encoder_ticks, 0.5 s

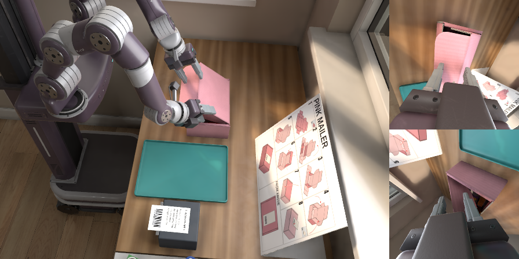R joints 15 24 25 115 115 45 -50, 508 -163 871, 64 49 -59, -66 -5 -75, 44. L joints -36 30 -8 121 -42 21 163, 453 -27 909, 44 -1 -90, 90 -1 44, 50. Torso joints 605. Base. Camera 472 -904 1766, 0 60 -80, 100 5 4
2223,2317,2329,3358,3355,2563,1476,44,1640,2387,1952,3420,1567,2292,3898,50,605,0,0,2048

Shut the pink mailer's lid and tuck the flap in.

2262,2431,2194,3221,3076,2495,1805,0,1641,2388,1951,3418,1568,2293,3896,50,605,0,0,2048
